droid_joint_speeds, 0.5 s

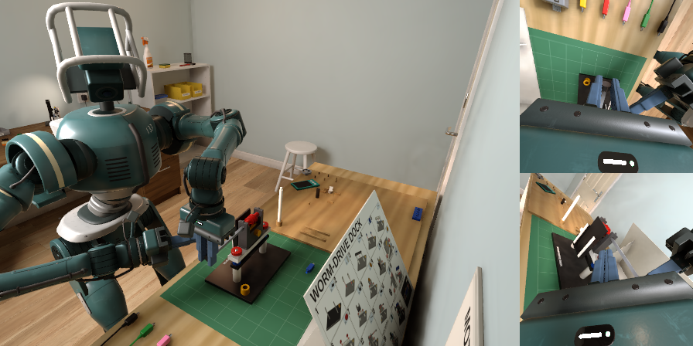R joints 41 65 -72 133 116 12 64, 397 -59 158, 54 84 1, 44 -29 85, 0. L joints 104 -11 -99 55 -69 90 -25, 479 -112 170, -5 0 -100, -100 -2 5, 16. Torso joints 332. Base. Camera 859 -525 637, -47 77 -42, 85 53 3

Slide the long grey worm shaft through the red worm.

[0.00, 0.00, 0.00, 0.00, 0.00, 0.00, 0.00, 0.95, 0.00, 0.02, 0.00, 0.02, 0.00, 0.00, 0.00, 1.00, 0.000, 0.000, 0.000, 0.000]
